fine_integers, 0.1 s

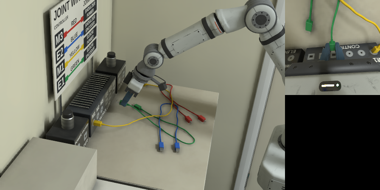R 695 199 61, 42 9 -91, -21 98 0, 15. Camera 103 1393 868, 35 -79 -50, -90 -43 6
69453,19893,6058,-2816,26903,638,1474

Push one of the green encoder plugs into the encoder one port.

70363,20268,5474,-2962,26871,685,0
